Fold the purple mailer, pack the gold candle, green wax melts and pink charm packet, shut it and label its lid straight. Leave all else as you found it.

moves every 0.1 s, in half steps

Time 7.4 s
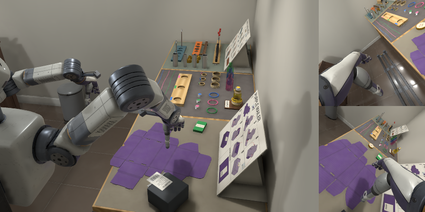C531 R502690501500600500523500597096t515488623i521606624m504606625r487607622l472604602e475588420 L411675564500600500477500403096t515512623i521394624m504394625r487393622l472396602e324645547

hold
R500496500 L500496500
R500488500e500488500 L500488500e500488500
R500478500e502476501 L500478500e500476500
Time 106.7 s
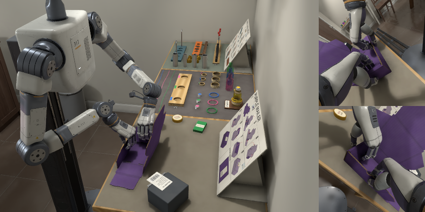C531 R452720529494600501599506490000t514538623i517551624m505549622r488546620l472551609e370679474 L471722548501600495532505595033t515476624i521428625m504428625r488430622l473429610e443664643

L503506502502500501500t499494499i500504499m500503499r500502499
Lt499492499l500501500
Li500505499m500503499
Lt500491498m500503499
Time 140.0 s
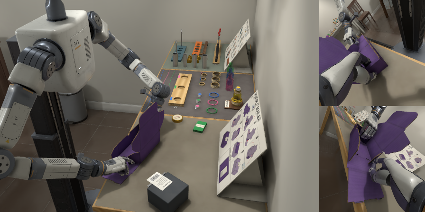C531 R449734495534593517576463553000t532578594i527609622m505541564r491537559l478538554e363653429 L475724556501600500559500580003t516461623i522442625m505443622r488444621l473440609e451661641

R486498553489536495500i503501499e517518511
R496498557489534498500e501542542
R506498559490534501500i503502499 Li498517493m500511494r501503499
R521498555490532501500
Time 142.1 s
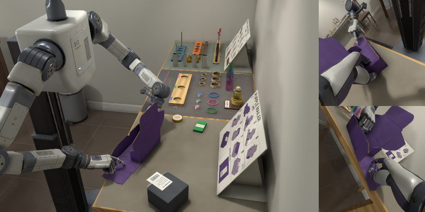C531 R435733493533594502587469537000t532578594i529610622m505541564r491537559l478538554e359648426 L475724556501600500559500580003t516461623i521442625m504443622r488445621l473440609e451661641

R459492497506474523500
R451494506506478521500
R440496525504486515500
R431498543503492509500
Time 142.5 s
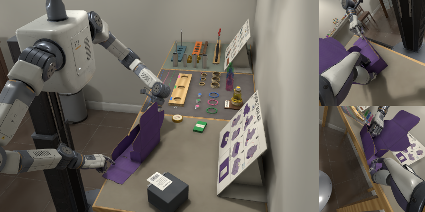C531 R424731495519598510584479550000t532578594i529610622m505541564r491537559l478538554e362641420 L475724556500600500560500580003t516461623i521442625m504443622r488445621l473440609e451661641

R432500556501500503500e461512527
R460500557501502498500
R504502551
R543502526
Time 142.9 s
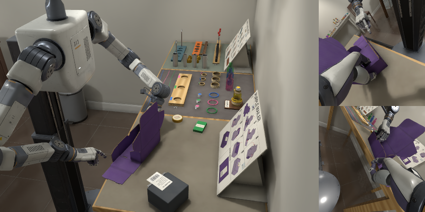C531 R415731507519598511584478550000t532578594i529610622m505541564r491537559l478538554e357646425 L475724556501600500559500580003t516461623i521442625m504443622r488445621l473440609e451660641

R552500494
R549498473499498502500
R549498470498494503500
R551498481499490504500
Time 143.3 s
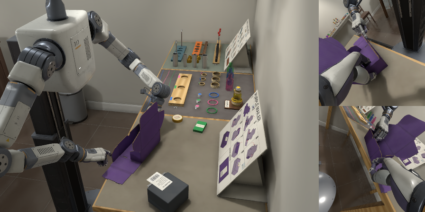C531 R426731504517598510583480551000t532578594i529610622m505541564r491537559l478538554e365647423 L475724556501600500559500580003t516461623i521442625m504443622r488445621l473440609e451660641

R556498492498490503500
R559500505498488503500i499502499
R556498520498484506500i498502499
R545496530499482509500
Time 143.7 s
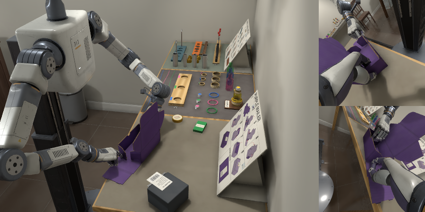C531 R435731504514598511579482558000t532578594i529608622m505541564r491537559l478538554e378648420 L475724556501600500559500580003t516461623i521442625m504443622r488445621l473440609e451660641

R531496530497482508500e591502493
R519496532497484508500i500504498e605492493
R516496530499482509500i501504498e626478495
R509496530499480509500i501504498e640466502
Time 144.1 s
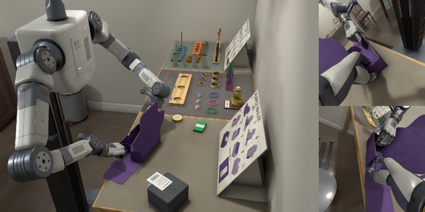C531 R441730511506599511571488570000t532578594i527609621m505541564r491537559l478538554e400646418 L475724556501600500559500580003t516461623i521442625m504443622r488445621l473440609e451661641

R503496531496480509500e648460516
R500498522494484508500i502502499e609466520
Re550482512
Rt501500500
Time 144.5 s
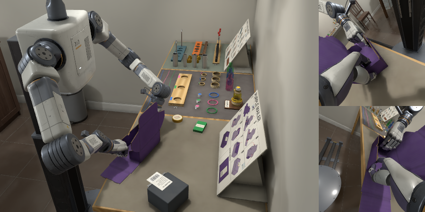C531 R442729515501600509564493577000t532578595i528611620m505541564r491537559l478538554e422640421 L475724556500600500560500580003t516461623i521442625m504443622r488444621l473440609e451660641

hold
R499500502
Rt501500500
R499500487502508497500i501500501e479502491
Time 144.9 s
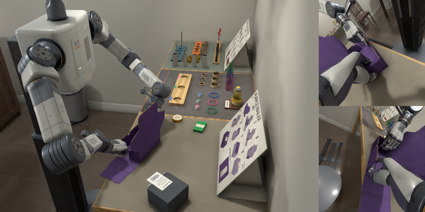C531 R441729515500600509564493577000t532578595i529612620m505541564r491537559l478538554e422640421 L475724556501600500560500580003t516461623i521442625m504443622r488444621l473440609e451660641

R497500469504520491500e445504478
R492496451504528486500i501499501
R487492441504528486500i501498501
R479482433505526489500t499500500i500498501
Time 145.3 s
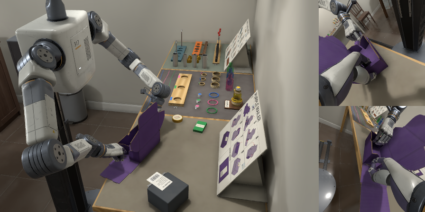C531 R439728506510599511575485564000t533578594i530611621m505541564r491537559l478538554e407640415 L475724556501600500560500580003t516461623i521442625m504443622r488444621l473440609e451661641

R472472431503522492500
R477476448502516494500i499499500
R493490478
hold
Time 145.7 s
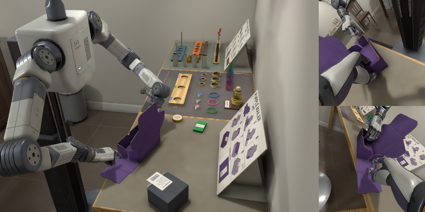C531 R435724495516598511581481555000t532578595i529609622m505541564r491537559l478538554e395633410 L475724556501600500560500580003t515461623i521442625m504443622r488444621l473440609e451661641

hold
hold
hold
hold
Rt500490511i498500500m500499506r500500502
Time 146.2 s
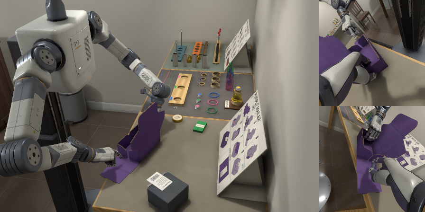C531 R435724496516598511581481555000t532578595i529610621m505541564r491537559l478538554e395633410 L475724556501600500560500580003t516461623i521442625m504443622r488444621l473440609e451661641

Rt497472525i496498502m500504532r500497517l501495507
Rt490435531i494495503m499526554r498515551l501500533
Rt486429520i494497502m498559552r496554560l497528552
Rt486439505i496497501r497571543l491566541
